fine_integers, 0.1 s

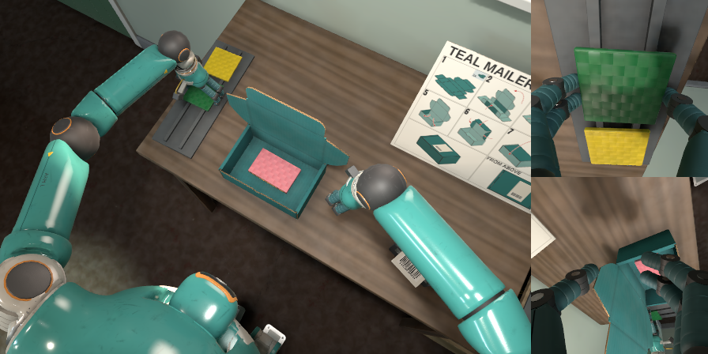R 487 -122 213, 20 18 -96, -90 42 -11, 45, tips 0 -31 145, 12 31 146, -12 30 147. L 596 375 26, 9 -1 -100, -4 100 -2, 83, tips 0 53 146, 12 -47 147, -12 -48 147. Base. Camera 228 -149 1042, 22 23 -95, 51 -85 -8
48715,-12227,21295,-15555,24114,684,4468,0,-3135,14525,1151,3066,14622,-1152,3020,14665,59600,37468,2562,-625,30509,-246,8347,0,5312,14575,1152,-4740,14687,-1151,-4751,14693,0,0,0

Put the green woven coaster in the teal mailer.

48717,-12232,21299,-15554,24115,684,4466,0,-3075,14524,1151,3089,14624,-1151,2986,14673,59600,37469,2862,-595,30507,-255,6886,0,4358,14588,1151,-4018,14687,-1151,-4027,14693,4,4,3
